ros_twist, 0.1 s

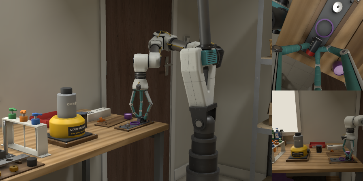R 343 35 34, 0 1 -100, 100 -9 0, 13, tips 0 -30 198, 4 2 199, -3 2 198. Camera -714 1764 507, 52 -84 -16, -85 -53 0

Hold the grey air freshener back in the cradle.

twist: {linear: {x: 0.000, y: 0.000, z: 0.000}, angular: {x: 0.00, y: 0.00, z: 0.00}}
gripper: {position: 0.020}
thumb: {thumb_x: 0.000, thumb_y: 0.000, thumb_z: 0.000}
index: {index_x: 0.000, index_y: 0.000, index_z: 0.000}
middle: {middle_x: 0.000, middle_y: 0.000, middle_z: 0.000}
